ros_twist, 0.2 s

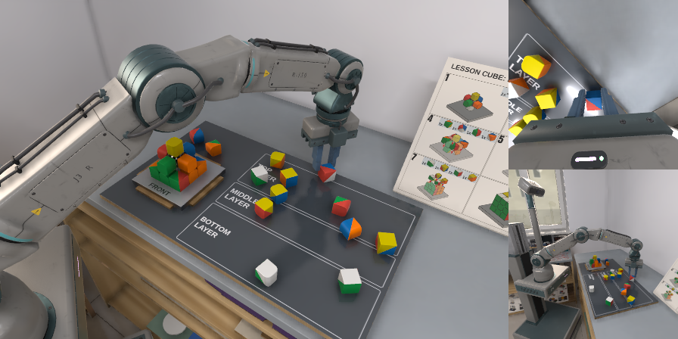R 731 119 823, 0 0 -100, 100 -7 0, 29. Camera 325 -405 1351, 31 70 -65, 92 -40 1

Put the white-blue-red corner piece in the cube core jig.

twist: {linear: {x: -0.029, y: 0.028, z: 0.103}, angular: {x: 0.00, y: 0.00, z: -0.20}}
gripper: {position: 0.000}
